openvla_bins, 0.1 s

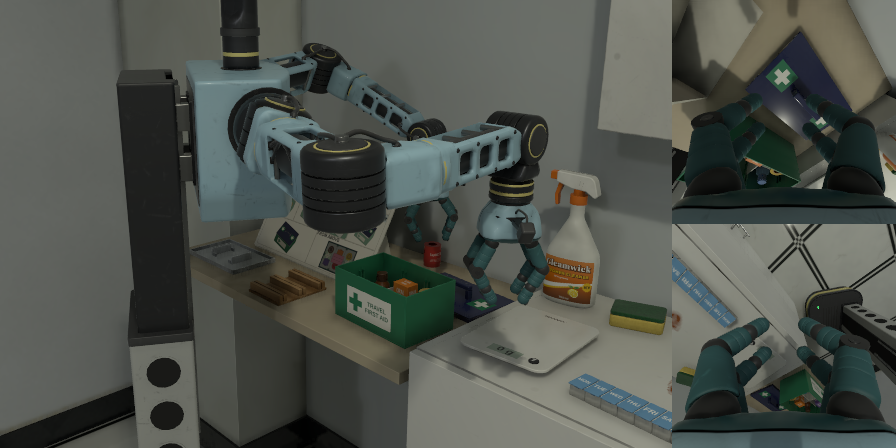R 239 94 1067, 0 95 30, -100 2 -6, 29, tips 19 -23 131, 19 23 131, -19 23 131, -19 -23 131. L 214 20 1673, 8 96 27, 99 -5 -12, 44, tips 18 30 131, 19 -30 131, -19 -30 131, -19 30 131. Base. Camera 669, 0 -95 -31

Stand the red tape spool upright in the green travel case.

128 128 128 128 128 128 67 128 128 128 128 128 128 128 128 128 128 128 128 132 130 137 126 101 118 101 128 128 128 128 128 128 128 128 128 128 128 128 128 128 128
